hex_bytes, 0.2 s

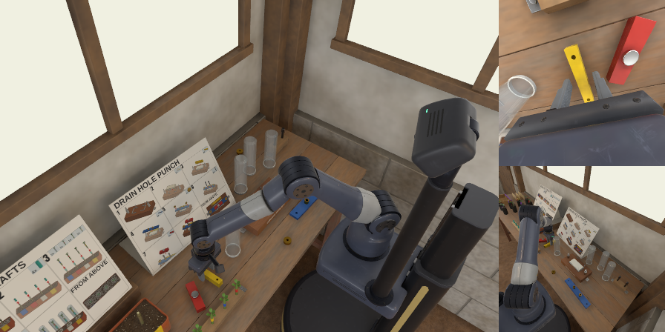R -120 1236 674, 0 100 -1, -57 -1 -82, 42. Base. Camera 1267, 1 73 69, 100 -2 0

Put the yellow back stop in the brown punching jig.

807801804800800800FB0800800800
